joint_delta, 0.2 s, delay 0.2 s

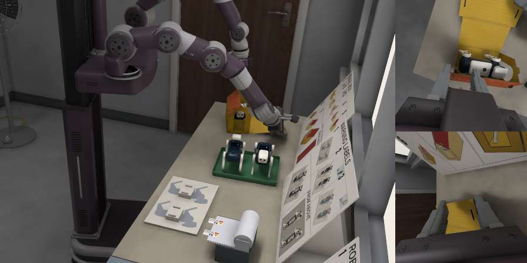R joints 1 80 17 44 91 41 113, 678 -55 844, 49 65 -58, 4 -69 -73, 52. L joints -15 39 13 95 -4 26 19, 505 80 960, 15 0 -99, 1 -100 1, 40. Torso joints 768. Base. Camera 346 -1619 1636, -1 88 -47, 100 4 5

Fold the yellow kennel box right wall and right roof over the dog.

R500502499499499499502499 L448457560573394387655500 B500500500
